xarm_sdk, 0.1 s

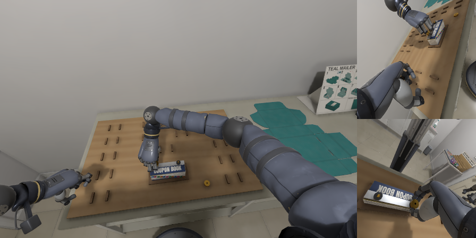R 425 50 954, 0 0 -100, -96 29 0, 21, tips 15 27 125, 24 63 125, 6 63 126, -10 40 66, -22 39 60. L 339 319 986, 0 0 -100, -77 64 0, 18, tips 17 -24 106, 17 -70 108, 6 -44 74, -10 -41 66, -21 -39 60. Base. Camera 129 -11 1550, 67 -9 -73, -13 -99 0
right.set_servo_cartesian([425.0, 49.9, 954.3, 179.8, -0.2, -106.7])
right.set_gripper_position(184)
right.move_thumb(14.9, 26.8, 124.6)
right.move_index(23.7, 62.6, 125.3)
right.move_middle(6.4, 62.6, 126.0)
right.move_ring(-10.0, 40.0, 65.7)
right.move_little(-21.6, 39.4, 59.5)
left.set_servo_cartesian([339.4, 318.8, 986.0, -180.0, 0.0, -130.0])
left.set_gripper_position(159)
left.move_thumb(17.1, -24.0, 106.2)
left.move_index(17.0, -70.0, 107.6)
left.move_middle(6.5, -43.9, 73.8)
left.move_ring(-9.6, -40.5, 65.6)
left.move_little(-21.4, -38.7, 59.6)
base.move(0.0, 0.0, 0.0)

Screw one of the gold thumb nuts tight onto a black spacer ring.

right.set_servo_cartesian([425.0, 50.3, 953.2, 180.1, -0.2, -113.4])
right.set_gripper_position(175)
right.move_thumb(15.2, 26.2, 124.4)
right.move_index(23.7, 57.6, 125.3)
right.move_middle(6.4, 63.4, 124.8)
right.move_ring(-10.0, 40.3, 65.5)
right.move_little(-21.4, 39.4, 59.6)
left.set_servo_cartesian([339.5, 319.1, 985.9, -180.0, 0.0, -130.0])
left.set_gripper_position(161)
left.move_thumb(16.6, -23.8, 106.3)
left.move_index(17.0, -70.1, 107.6)
left.move_middle(6.5, -43.9, 74.0)
left.move_ring(-9.7, -40.4, 65.6)
left.move_little(-21.3, -38.7, 59.6)
